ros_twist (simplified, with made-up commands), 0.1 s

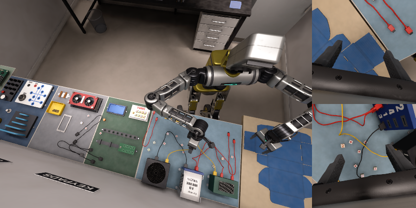R 449 -238 1053, 32 0 -95, 81 -53 27, 87. L 455 157 1010, 22 -1 -97, -90 -38 -20, 87. Base. Camera 511 -416 1935, -35 -4 -94, 2 100 -5

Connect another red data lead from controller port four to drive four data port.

right_twist: {linear: {x: 0.003, y: -0.026, z: 0.007}, angular: {x: -0.18, y: 0.05, z: 0.54}}
right_gripper: {position: 0.087}
left_twist: {linear: {x: 0.003, y: -0.020, z: -0.025}, angular: {x: 0.06, y: 0.19, z: -0.66}}
left_gripper: {position: 0.087}
cmd_vel: {linear: {x: 0.000, y: 0.000}, angular: {z: 0.00}}
